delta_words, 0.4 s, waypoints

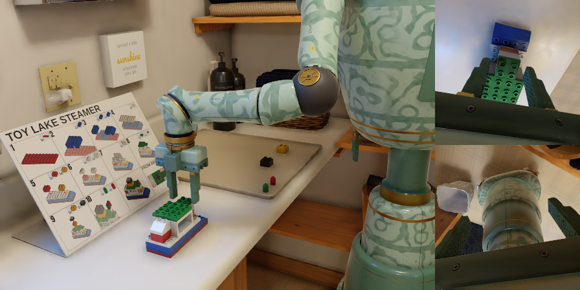R 475 508 1260, 0 100 0, 99 0 12, 110. L -96 432 878, 0 100 0, 88 0 -48, 48. Base. Camera 522, -2 34 94, 100 5 0

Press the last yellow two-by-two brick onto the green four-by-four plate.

L right 31 up 18 away 51 B500500500
